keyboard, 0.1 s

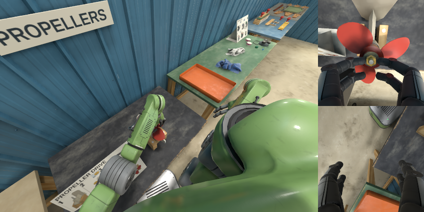R 428 596 349, 0 100 0, -95 0 32, 126, tips 18 -74 147, 18 74 147, -18 74 147, -18 -74 147. L -18 659 314, 0 100 0, 71 0 70, 23, tips 19 20 130, 18 -20 131, -18 -19 130, -18 19 130. Base. Camera 933, 0 81 59, 100 0 0

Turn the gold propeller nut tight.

L> x11
